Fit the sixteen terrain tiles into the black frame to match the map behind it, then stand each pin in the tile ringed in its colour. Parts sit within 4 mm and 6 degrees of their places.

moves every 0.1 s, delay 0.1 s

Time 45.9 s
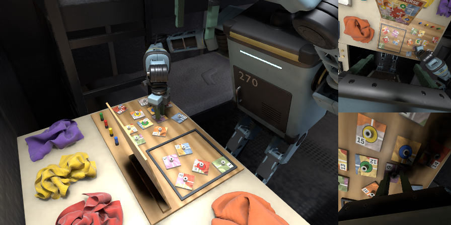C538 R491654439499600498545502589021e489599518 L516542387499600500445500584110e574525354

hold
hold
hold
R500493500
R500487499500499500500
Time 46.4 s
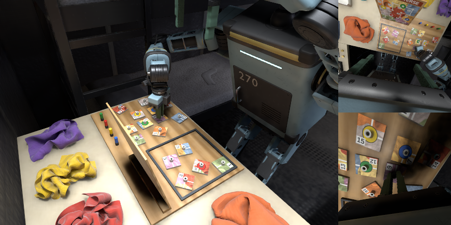C538 R491654439499600499545502589012e489599518 L516543387499600500445500584110e574525354

R502484498500494500500
R505485496500488500500
R510488491500477499500
R514492488500467499500
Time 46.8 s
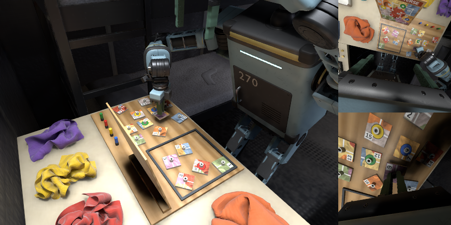C538 R492647438499600498532502595012e488597517 L516542387499600500445500584110e574525354

R516495486500461500500
R517497485500458500500e494498483
R517498485500457500500e494497482
R517498485500457500500e495499481
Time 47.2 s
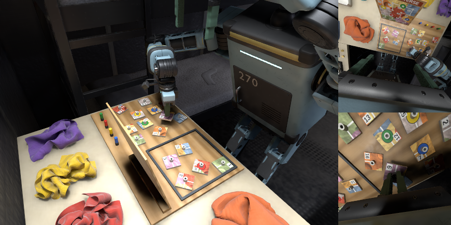C538 R501645431500600498464501593012e485597508 L516542387499600500445500584110e574525354

R517499485500458500500e496500481
R517499485499458500500e497500479
R518499485499457500500e497501480
R518500485500457500500e497499478
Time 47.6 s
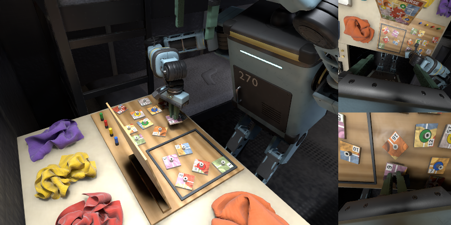C538 R509645425500600498415501552012e483597499 L515543387500600500445500584110e574525354

R517500485500457500500e497498477
R517501485500457500500e498499478
R517501485500457500500e499499477
R516500484500457500500e500498477
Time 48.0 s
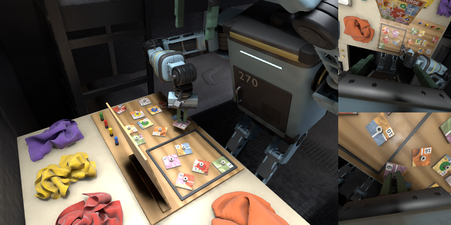C538 R516645418500600498401500489012e483596489 L516542387499600500445500584110e575525354

R517502485500457500500e500499477
R517502485499458500500e501498477
R517502486499460500500
R515502487500463500500
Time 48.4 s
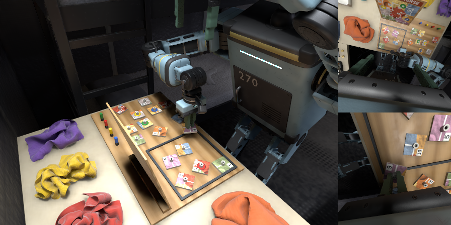C538 R523645412500600498422499437012e483596481 L515543387499600500445500584110e574525354

R511507491500473500500
R506510494500483500500
R503510498500492500500
R501509500
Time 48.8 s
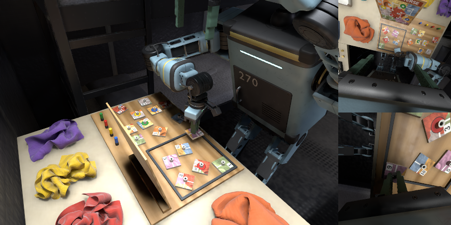C538 R528649409500600499451499413012e484597474 L516543387499600500445500584110e574525354

R500506500
hold
hold
R499502500
R499504500
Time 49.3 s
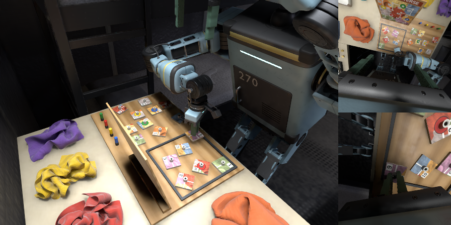C538 R528651409500600498450499413012e484598474 L516542387499600500445500584110e574525354

R500505500
R500505500
R500505501
R501505503
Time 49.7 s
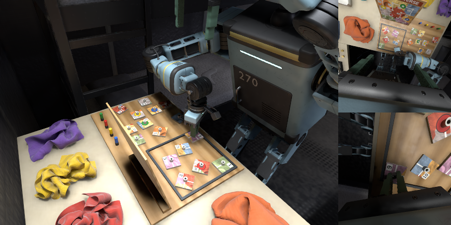C538 R527653409500600498450499413012e485599475 L516542387499600500445500584110e574525354

hold
hold
hold
R500500501501500499516
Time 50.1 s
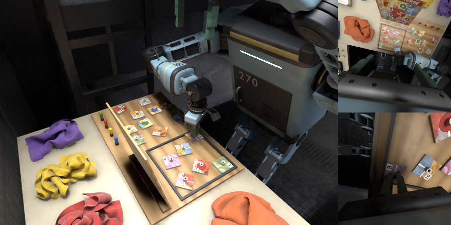C538 R528654409500600498450498413012e485600475 L516542387499600500445500584110e574525354

hold
R500500500500500500500
hold
hold
hold
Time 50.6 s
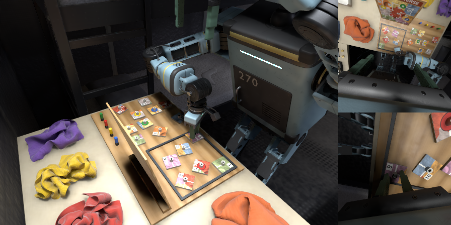C538 R528654410501600499451499413028e485600475 L516542387499600500445500584110e574525354

R500491500
R499483499
R495484494500498500500
R491489487500496500500
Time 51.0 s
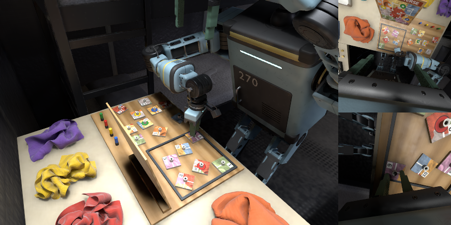C538 R527649409501600499451499413028e484598475 L516542387499600500445500584110e574525354

R482493476500493500500
R474496466500491500500e502490480
R470498459500489500500e504490475
R469500457500488500500e506493472
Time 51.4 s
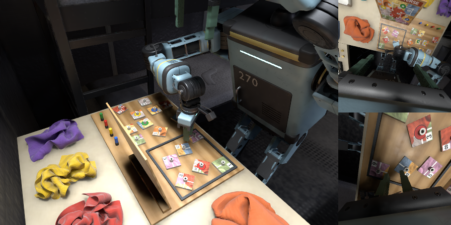C538 R517647394501600499464500407028e485593466 L516542387499600500445500584110e574525354

R469502458499489501500e508495472
R471503462499490501500
R479503472499492501500
R488504483499495500500
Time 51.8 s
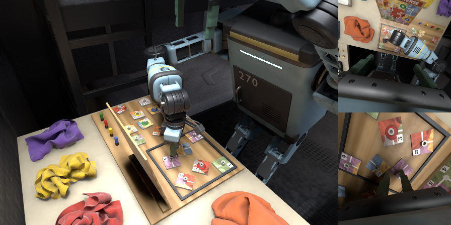C538 R506647379500600499477499403028e488592457 L516542387499600500445500584110e575525354

R494505492
R498507498
R500506500500500501500
hold
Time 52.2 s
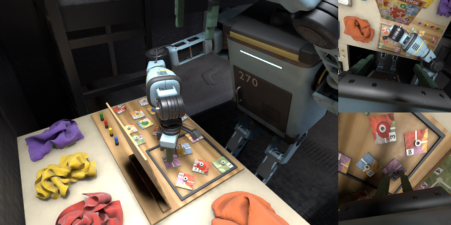C538 R504650376500600499480499402028e490593453 L515543387499600500445500584110e574525354

hold
hold
R501505501
R501509501
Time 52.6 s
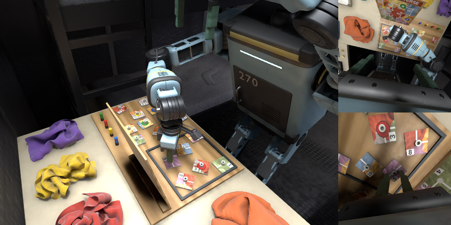C538 R504650376499600499480499402028e490593453 L516542387499600500445500584110e574525354

R500510500
R500507499500500501500
hold
R500501500
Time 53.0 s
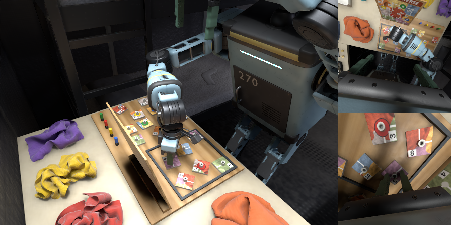C538 R504654376499600499480499402028e490595453 L516543387499600500445500584110e574525354

hold
R500500500500500500478
R500500500
hold
hold
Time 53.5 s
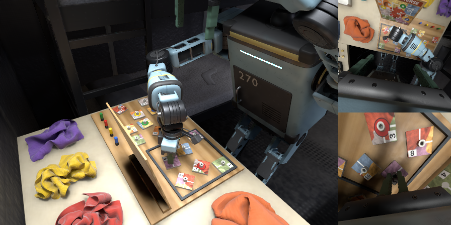C538 R504654376499600499480499402013e490595453 L516542387499600500445500584110e574525354

hold
hold
R500493500
R500486500500501500500
R502484501500506500500
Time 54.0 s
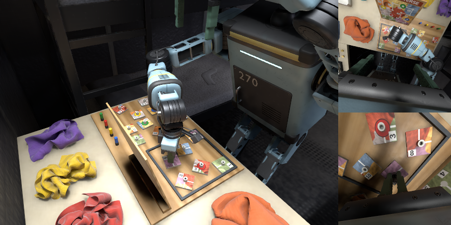C538 R504651376499600499479498402013e490593453 L516542387499600500445500584110e574525354

R505486503500513500500
R510489506500524500500
R513492509500535499500e497498505
R515495511500541499500
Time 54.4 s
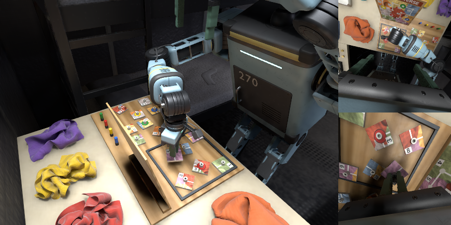C538 R508646379499600499447498415013e489592455 L516543387499600500445500584110e574525354

R516497511501544500500
R517499510501545500500
R517500510500546500500
R517499511500546500500
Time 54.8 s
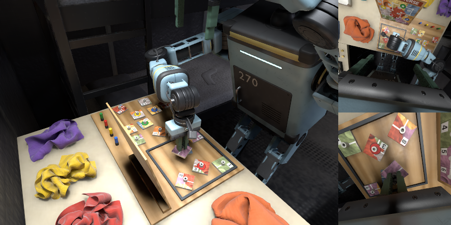C538 R514645383499600499408499460013e489594456 L516542387499600500445500584110e574525354

R517500512501545499500
R517500511500545500500e501507504
R517501510500546500500e501507503
R517501510500546500500
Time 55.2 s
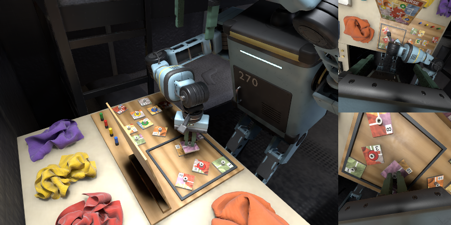C538 R523645388500600499407500537013e489599459 L516542387499600500445500584110e575524354

R517501511501545499500
R517500510500545500500e499499502
R517502510500545500500e499497502
R516502510500544500500e501505502
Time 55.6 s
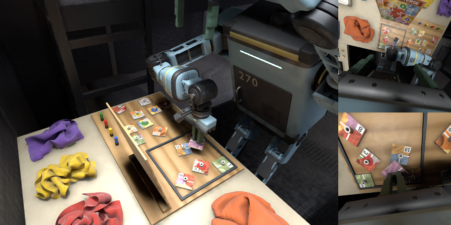C538 R529645393500600499444501583013e489601460 L516542387499600500445500584110e574525354

R515503510500540499500e499500501
R510506507500529500500e498497501
R505509504500518500500e501502501
R503510502
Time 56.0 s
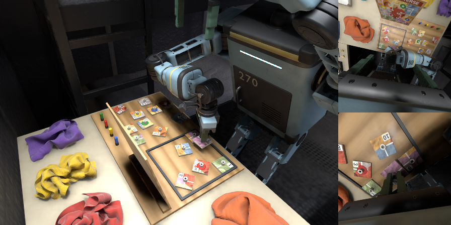C538 R535648397500600498495502600013e489602460 L516542387499600500445500584110e575525354

R501509501500502500500
R500506500
R500503500
R500501500500500500500
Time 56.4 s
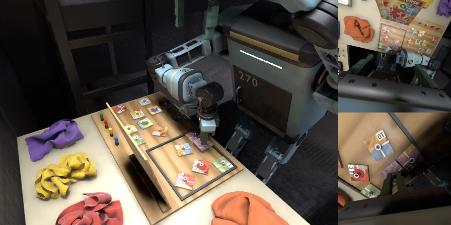C538 R535651397501600498497502600013e490603461 L516543387499600500445500584110e574525354

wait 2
R500501500
R500502500
R500504500
R500506500
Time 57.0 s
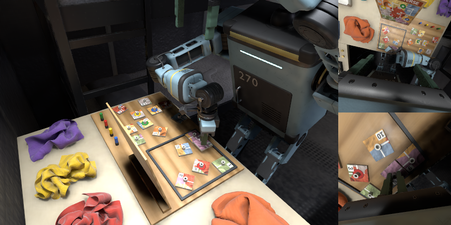C538 R535652397501600498497502600013e490604461 L516542387499600500445500584110e575525354

R501506501
R501504503
R501502502
hold
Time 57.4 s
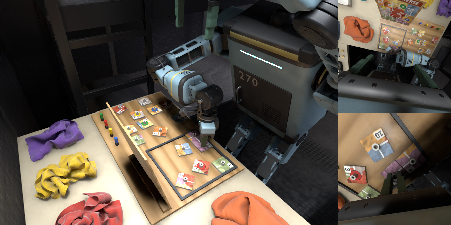C538 R535654397501600498497502600013e490605462 L516542387499600500445500584110e575525354

hold
R500500500500500500516
hold
hold
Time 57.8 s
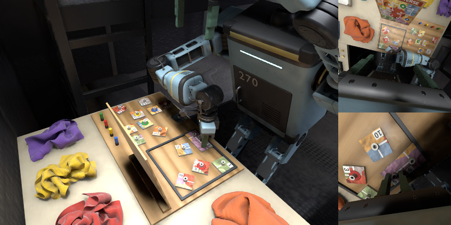C538 R535654398500600498497502600028e490605462 L516542387499600500445500584110e575525354

hold
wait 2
R500492500
R499483501
R496483507500496500500
